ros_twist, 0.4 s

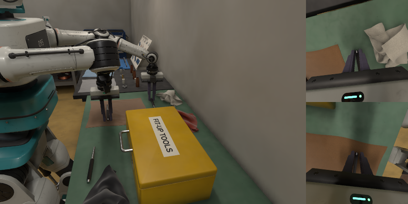R 339 87 17, 0 0 -100, -100 0 0, 20. L 610 273 15, 0 0 -100, 100 -7 0, 15. Base. Camera 373 -701 511, 22 86 -46, 97 -23 3

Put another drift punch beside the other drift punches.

right_twist: {linear: {x: 0.000, y: 0.000, z: 0.013}, angular: {x: 0.00, y: 0.00, z: 0.00}}
right_gripper: {position: 0.030}
left_twist: {linear: {x: 0.000, y: 0.000, z: 0.012}, angular: {x: 0.00, y: 0.00, z: 0.00}}
left_gripper: {position: 0.000}
cmd_vel: {linear: {x: 0.000, y: 0.000}, angular: {z: 0.000}}
